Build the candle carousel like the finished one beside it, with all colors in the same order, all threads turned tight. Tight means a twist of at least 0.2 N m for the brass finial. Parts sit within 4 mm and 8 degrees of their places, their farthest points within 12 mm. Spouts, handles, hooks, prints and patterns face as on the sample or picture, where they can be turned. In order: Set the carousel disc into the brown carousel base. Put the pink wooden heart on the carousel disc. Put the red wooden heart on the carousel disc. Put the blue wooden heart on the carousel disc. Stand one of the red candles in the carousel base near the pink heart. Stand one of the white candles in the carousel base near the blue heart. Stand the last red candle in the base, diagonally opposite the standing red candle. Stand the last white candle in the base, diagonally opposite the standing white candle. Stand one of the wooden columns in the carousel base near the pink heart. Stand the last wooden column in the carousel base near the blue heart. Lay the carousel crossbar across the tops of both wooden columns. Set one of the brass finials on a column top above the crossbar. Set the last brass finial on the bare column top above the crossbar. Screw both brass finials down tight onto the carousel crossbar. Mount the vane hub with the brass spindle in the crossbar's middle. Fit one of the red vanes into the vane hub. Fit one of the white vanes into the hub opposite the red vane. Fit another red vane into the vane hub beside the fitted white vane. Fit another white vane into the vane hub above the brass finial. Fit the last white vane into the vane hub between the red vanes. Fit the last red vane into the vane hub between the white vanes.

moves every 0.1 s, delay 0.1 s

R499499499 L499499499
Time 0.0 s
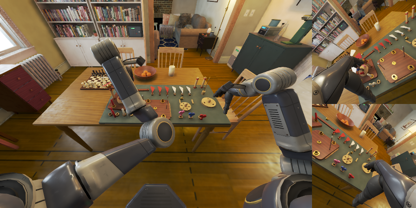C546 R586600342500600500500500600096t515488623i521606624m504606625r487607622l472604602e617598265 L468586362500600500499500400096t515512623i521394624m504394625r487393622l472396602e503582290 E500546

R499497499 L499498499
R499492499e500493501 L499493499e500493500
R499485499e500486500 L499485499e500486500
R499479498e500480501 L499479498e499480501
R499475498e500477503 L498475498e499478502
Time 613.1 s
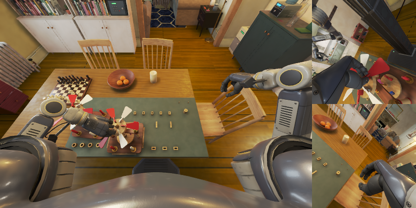C558 R588602325500600500483500598015t515532624i524561625m506562625r490540566l479539560e614606251 L446633287520596520412508546001t515462624i524447626m505446625r490457556l478458551e386594224 E500558

L499501500498500498500t504469484i495518492m500514493
L499502500498501498500t504468484
L499502500497501498500i493516492m498516491
L499503500t504467483i492514493m495517490
L500504500498501500500t505467483
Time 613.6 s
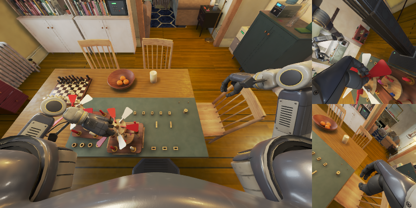C558 R588602325500600500483500598015t515532624i524561625m506562625r490540566l479539560e614606251 L446633288523596517412512547000t515462624i527449625m508445625r490457556l478458551e386594225 E500558

Li495517492m499516491
L500503499i497520490
L500503499
Lt505469484m496517491
hold
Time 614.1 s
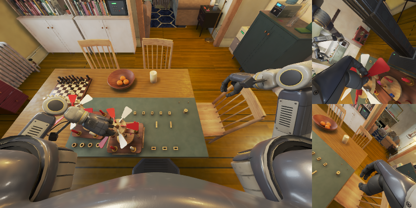C558 R588602325500600500483500598015t515532624i524561625m506562625r490540566l479539560e614606251 L446633288523596515413513547000t515461624i523447626m509446625r490457556l478458551e386594226 E500558

Li496519491
hold
Lt506468484m499516491
L500503500499499501500
L501504500
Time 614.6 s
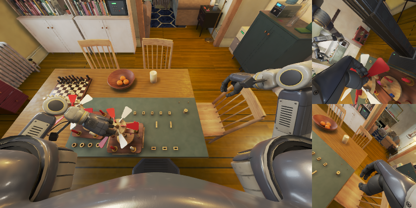C558 R588602325500600500483500598015t515532624i524561625m506562625r490540566l479539560e614606251 L446634288523596515413513547000t515461624i523447626m504446625r490457556l478458551e386594226 E500558

L501504499m502514493
L500504499499500500500
L500505499m499515492
L500505500m495517489
L499504500
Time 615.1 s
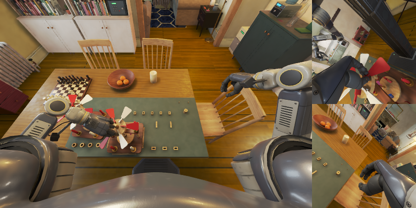C558 R588602325500600500483500598015t515532624i524561625m506562625r490540566l479539560e614606251 L446635287522596514412513547000t517461624i524447626m509446625r490457556l478458551e386595226 E500558

L499505499
Li495519491m497516491
L500506500
L500507500
L499506500i494516492
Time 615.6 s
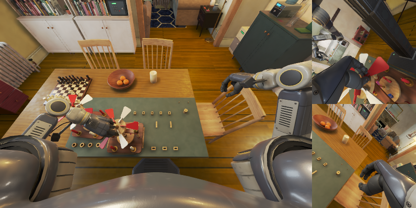C558 R588602325500600500483500598015t515532624i524561625m506562625r490540566l479539560e614606251 L446636287522596515412513547000t516461624i526448626m507447625r490457556l478458551e386595226 E500558

L499506500
hold
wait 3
L499506500
hold
L500505499
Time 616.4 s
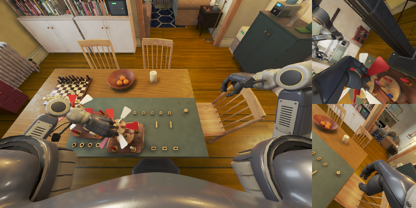C558 R588602325500600500483500598015t515532624i524561625m506562625r490540566l479539560e614606251 L446636288522596515412513547000t516461624i527449625m507446625r490457556l478458551e386595226 E500558

L500502500499501501500
L500499500498502501500
L500498501496503502500e493493515
L499498501494503503500
L499498501496502502500
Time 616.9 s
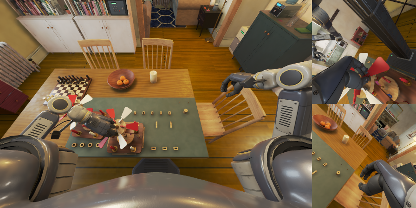C558 R588602325500600500483500598015t515532624i524561625m506562625r490540566l479539560e614606251 L446636288520597511414512549000t516462624i527448625m507446625r490457556l478458551e385594229 E500558

hold
hold
L500500498
hold
hold
L502499498501500505500t506468484i493516493
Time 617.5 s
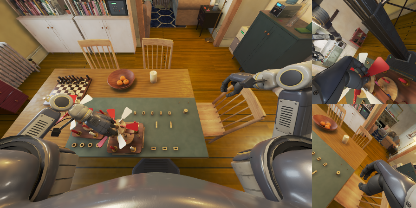C558 R588602325500600500483500598015t515532624i524561625m506562625r490540566l479539560e614606251 L446635288519598508414513549000t516462624i527449625m507447625r490457556l478458551e384593232 E500558

L503499498502499509500
L503499498502499507500i495519491m498515492
Li500523489
hold
Lt504468484i495519491
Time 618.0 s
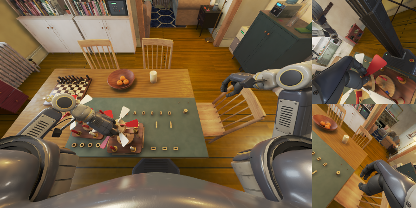C558 R588602325500600500483500598015t515532624i524561625m506562625r490540566l479539560e614606251 L446635288510599510413504549000t518461624i524447626m507448624r490457556l478458551e382591233 E500558

hold
Lt501483493i497509496m499507496
Lt501500500i499500500m500501500
Lt500501500i500499500m500499500
Lt500502500i500497500m500497500
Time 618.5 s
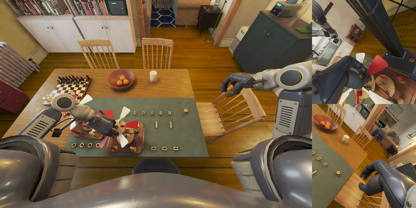C558 R588602325500600500483500598015t515532624i524561625m506562625r490540566l479539560e614606251 L447635288510599511413504549001t518463624i525447626m508447625r490457556l478458551e383591233 E500558

Lt500502500i500496500m500496500
Lt500505499i501491499m500493500r500501502l500501501
Lt499504500i499493500r500503503l500502505
Lt498502500i499496500m499496500r500501505l500501504
Lr500501503l501502504
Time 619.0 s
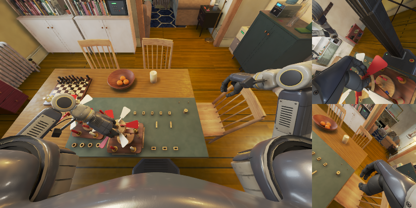C558 R588602325500600500483500598015t515532624i524561625m506562625r490540566l479539560e614606251 L447635288510599510413504549014t517468624i525439625m507440625r490458558l478460552e383591233 E500558

Lr500500502l501501504
Lr500500502l501501504
Lt499500500r500500502
L500499499r500500502
L500498499r500500502
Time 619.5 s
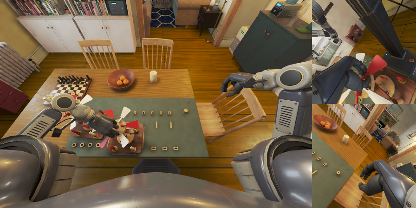C558 R588602325500600500483500598015t515532624i524561625m506562625r490540566l479539560e614606251 L447635288510599510413504549015t516469624i524438626m507438625r490459563l479461559e383591233 E500558

L500494499r500500502
L500491499r500500502
L500488499
L500485499
L499488499
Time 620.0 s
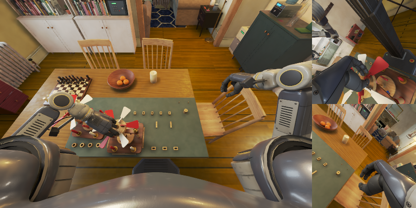C558 R588602325500600500483500598015t515532624i524561625m506562625r490540566l479539560e614606251 L447631288510599510413504549016t515469624i524438626m507438625r490459565l479461559e382590234 E500558

hold
L500499499
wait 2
Rt500498501i500503501
Rt500489502i499513503m500493494
Rt500474502i498528502m499482476
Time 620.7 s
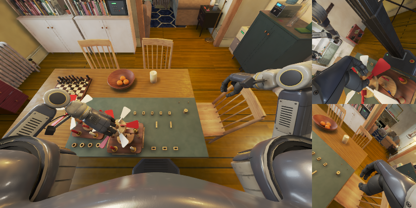C558 R588602325500600500483500598016t515532624i524562625m506562625r490540566l479539560e614606251 L446628288510599510413504549016t515469624i524438626m507438625r490459565l479461559e382589234 E500558

Rt501465499i496534499m500483461
Rt501468497i493529496m500492464
Ri494516496m501500477
Ri496506498m501500489
Rm501500495
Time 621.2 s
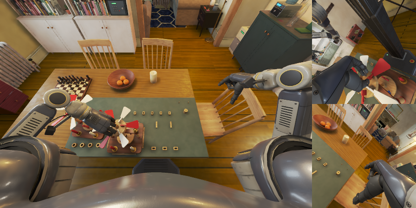C558 R588602325500600500483500598069t515490624i517604624m506544580r490540566l479539560e614606251 L446628288510599510413504549016t515469624i524438626m507438625r490459565l479461559e382589234 E500558

hold
R496497498500499500500t499512501i499492501m500500499 L500498499500499500500
R489492497500498500500t500516501i500489501 L499495500500495500500
R478490495500497500500t500514501i500488501e507489506 L498492502499490500500e499495494
R465494491500496500500t500512500i500487500e509486506 L496489504498486500500e499494491
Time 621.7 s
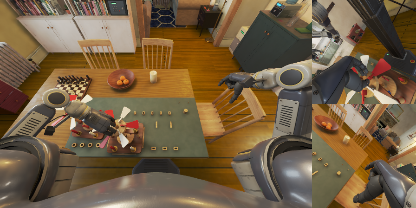C558 R586601325500600500481500598057t515499624i515597625m506543575r490540566l479539560e615605252 L446627288510599511411504546016t515469624i524438626m507438625r490459565l479461559e382589234 E500558

R455499488500496500500t500512500i500487500e504492512 L494489507499483500500e500496489
R449503488500496500500t500505500i500489500e497498520 L492491509499481500500e500499488
R447505488500495500500t500504500e499492523 L491493511498481499500e501498490
R446506488500495501500t500503500i500497500e502485526 L490494513498482499500
R447507487500496501500e496487534 L490495513499482500500
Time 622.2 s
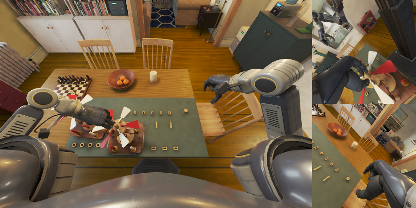C558 R562601320500600500473500596035t515512625i515580625m506543574r490540566l479539560e617600260 L443623293507599510401505516016t515469624i524438626m507438625r490459565l479461559e382587228 E500558

R447507487500496501500t500501500i500496500e486491542 L490496513499481500500
R447506487500496500500t500507499i500490499m500500498r500501498l500500498e480489548 L490497512499481500500
R446506488500496500500t500501500i500501500m500501500r500501500l500501500e479478552 L490498512499482500500
R446507488500496501500t500499500i500504500m500500501l500500501e473477551 L490498513499482500500
R447507487500496501500m500500501r500500501l500500501 L490498513499482500500
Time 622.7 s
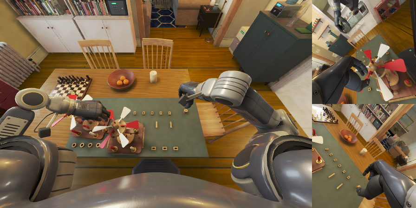C558 R532605313500600500466500594025t515518624i515573625m506544573r490541565l479539559e609592284 L437621300504600509402505481016t515469624i524438626m507438625r490459565l479461559e383586224 E500558

R447506487500495500500e454483547 L490498513498482500500
R447506487500495500500e452478542 L490499513498481500500
R447506487500496501500e447484534 L490499513499481500500
R447506487500496501500e443493526 L491499512499482500500
R447506487500495501500e443497518 L491498512499482500500
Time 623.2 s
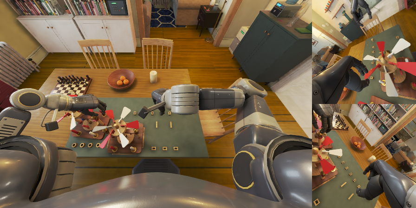C558 R503608307500600500458500591031t515515624i515578625m506544574r490541566l478539560e584582308 L432620308501600506415504448016t515469624i524438626m507438625r490459565l479461559e383585222 E500558

R448506486500495501500e443498511 L491498513499482500500
R448507487500496501500e447498507 L491499513499482500500
R448507487500496500500e448497503 L491499513499481499500
R450507487501496500500e451498499 L491499513499481500500
R452509487501495501500e456499495 L491499512499482500500
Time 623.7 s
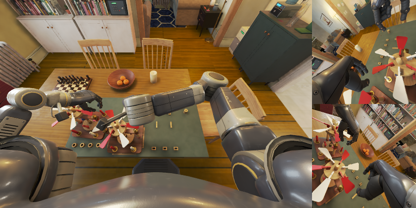C558 R474612301501600499451501587031t515515624i515578625m506544574r490541566l478539560e553580314 L426620315501600504438503422016t515469624i524438626m507438625r490459565l479461559e382583223 E500558

R457510489500495501500e464501493 L491498512499482500500
R466512491500496501500e472502493 L491498513499481500500
R477514494500496501500 L493499512498481500500
R488514497500496501500 L495499509498482500500
R496510498 L496498507499486500500
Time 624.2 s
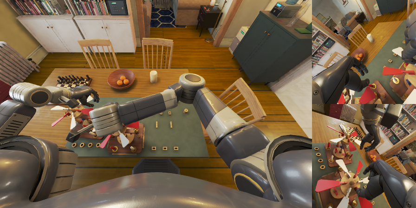C558 R452618296501600500444500583031t515515624i515578625m506544574r490541566l478539560e536580312 L421620323500600500469501405016t515469624i524438626m507438625r490459565l479461559e380580228 E500558

L497498504500492500500
L498499501
L500500500
hold
hold
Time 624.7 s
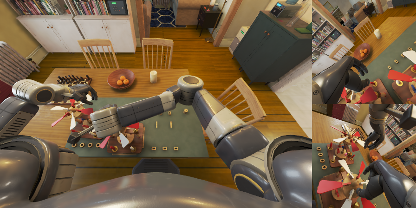C558 R451621295500600500443500582031t515515624i515578625m506544574r490541566l478539560e535581311 L419619325500600500482500402016t515469624i524438626m507438625r490459565l479461559e380579230 E500558

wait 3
R502500499 L502498498
hold
R502499499
hold
hold
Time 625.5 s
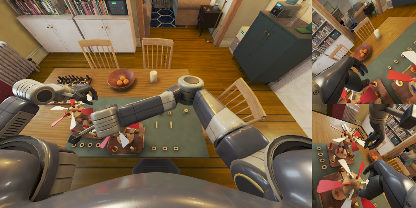C558 R451621296500600500443500582031t515515624i515578625m506544574r490541566l478539560e536581311 L419619325500600500482500402016t515469624i524438626m507438625r490459565l479461559e380579230 E500558

R501512499501499500500
R501523499502499501500
R501521499
R501513499
R501509499e500501499
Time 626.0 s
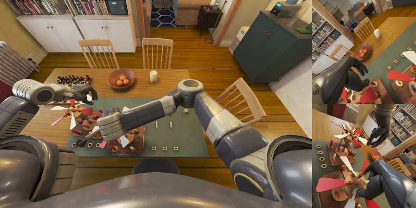C558 R451629296499600501442498581031t515515624i515578625m506544574r490541566l478539560e537585310 L419619325500600500482500402016t515469624i524438626m507438625r490459565l479461559e380579230 E500558

R501507499501500500500
R501504499
hold
hold
hold
R502503499500504500500i500500501
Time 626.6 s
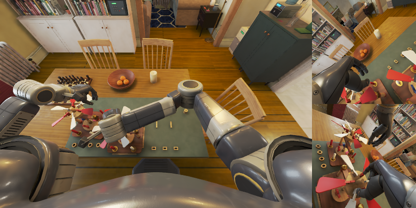C558 R451631296499600502442497581031t515515624i515578625m506544574r490541566l478539560e537586310 L419619325500600500482500402016t515469624i524438626m507438625r490459565l479461559e379580230 E500558

R503502498500507500500
R503502498500509499500
R502502498500509499500
hold
hold
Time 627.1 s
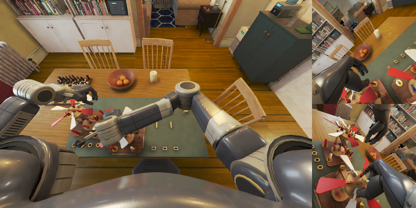C558 R451630296499600502452497588031t515515624i515578626m506544574r490541566l478539560e534587309 L419619325500600500482500402016t515469624i524438626m507438625r490459565l479461559e380580230 E500558

R502500499
R502497499i499500499
R501490499
R501484498
R501486498e498492502
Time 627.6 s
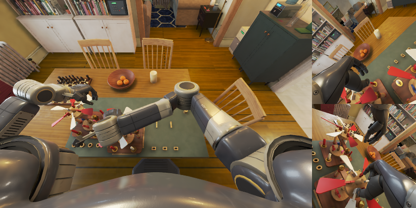C558 R452629296500600502453498588031t515515624i514578625m506544574r490541566l478539560e533586309 L419619325500600500482500402016t515469624i524438626m507438625r490459565l479461559e380579230 E500558

R501492498i501500500e498493502
R501496499
hold
hold
hold
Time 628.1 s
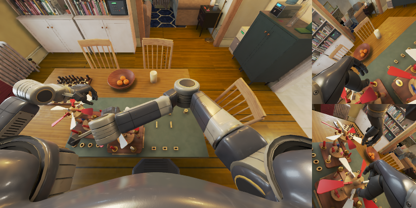C558 R452625295500600502453498588031t515515624i515578625m506544574r490541566l478539560e533584309 L419619325500600500482500402016t515469624i524438626m507438625r490459565l479461559e380579230 E500558

R508493500500502500500t500491500i500509500
R517487502t500489500i500511500
R530487506499503501500
R541489509499503501500e536500509
R549492510500503500500e543500508
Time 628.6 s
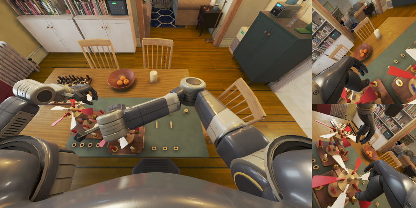C558 R461620297499600501456498590046t515505624i515588625m506544574r490541566l478539560e538583311 L419619325500600500482500402016t515469624i524438626m507438625r490459565l479461559e380579230 E500558

R553495510500503499500e548501505
R554497510500503499500e553503501
R553498510500503500500e554503495
R553497510500503500500e557503490
R554497511500503499500e560501485
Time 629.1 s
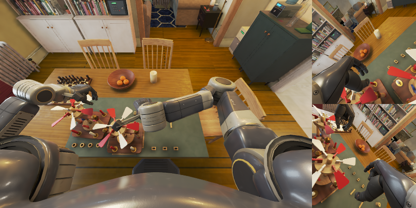C558 R489618303499600502461498592047t515504624i515589625m506544574r490541566l478539560e566585312 L419619325500600500482500402016t515469624i524438626m507438625r490459565l479461559e380580230 E500558

R554497511500503499500e562500478
R554497511499504500500e563500469
R554497511499504500500e563498461
R554497511500503499500e561496453
R554497510500503499500e556496445
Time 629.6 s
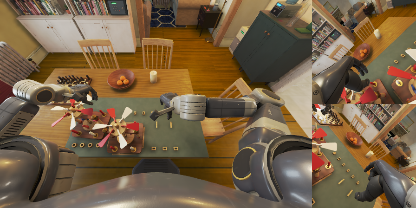C558 R518617310499600501467499594047t515504624i515589625m506544574r490541566l478539560e600585298 L419619325500600500482500402016t515469624i524438626m507438625r490459565l479461559e379580230 E500558

R554498510500503500500e550495436
R555498511500504500500
R555497511500504500500
R554497511500503500500
R554497511500503500500
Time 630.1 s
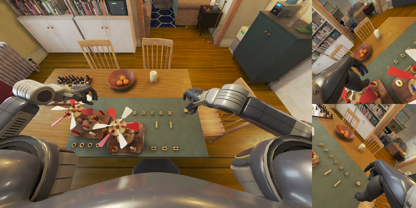C558 R547615316499600501473499596047t515504624i515589625m506544574r490541566l478539560e624583263 L419619325500600500482500402016t515469624i524438626m507438625r490459565l479461559e379580230 E500558

R554497511500503499500e508493450
R553497511500503499500e504493459
R552499511500503500500e500496466
R549501510500503500500
R542504508500504500500
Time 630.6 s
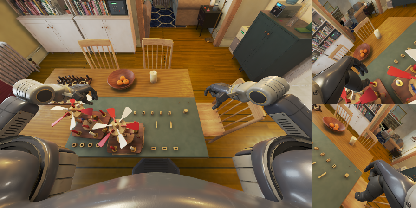C558 R575614323499600500478500598047t515504624i515589625m506544574r490541566l478539560e628581237 L419619325500600500482500402016t515469624i524438626m507438625r490459565l479461559e379579230 E500558

R533508506500504499500
R520511504500503499500
R509511501
R503507499500501500500
hold
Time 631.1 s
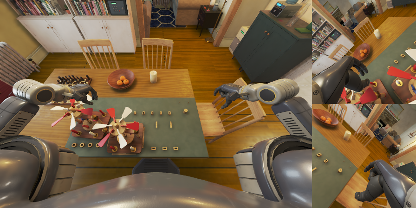C558 R588619325499600500483500599047t515504624i515589625m506544574r490541566l478539560e626583230 L419619325500600500482500402016t515469624i524438626m507438625r490459565l479461559e379579230 E500558

hold
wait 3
R498500499
hold
hold
hold
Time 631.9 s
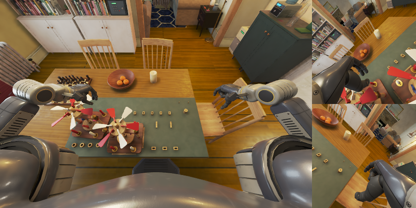C558 R587619325500600500483500599047t515504624i515589625m506544574r490541566l478539560e626584230 L419619325500600500482500402016t515469624i524438626m507438625r490459565l479461559e379579230 E500558

hold
hold
hold
hold
hold
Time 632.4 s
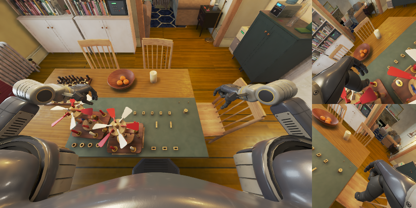C558 R587620325499600500483500599047t515504624i515589625m506544574r490541566l478539560e626584230 L419619325500600500482500402016t515469624i524438626m507438625r490459565l479461559e379579230 E500558

hold
hold
hold
hold
hold
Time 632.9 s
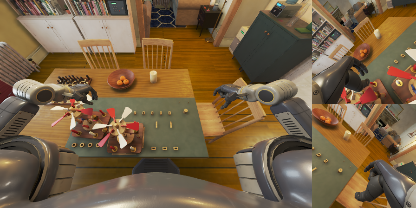C558 R587620325499600500483500599047t515504624i515589625m506544574r490541566l478539560e626584230 L419619325500600500482500402016t515469624i524438626m507438625r490459565l479461559e379579230 E500558

done
